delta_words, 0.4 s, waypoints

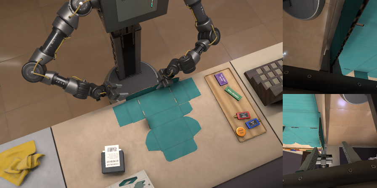R -100 1293 579, 69 66 31, -55 18 82, 64. L 115 1362 636, -40 90 -19, 38 -2 -92, 3. Base. Camera 2251, 1 92 40, 100 -1 0

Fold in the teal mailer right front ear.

R left 2 down 54 away 27 tipaway 10 cw 11 tipleft 1 L down 2 near 1 tipaway 1 tipright 1 close 3 B500500500
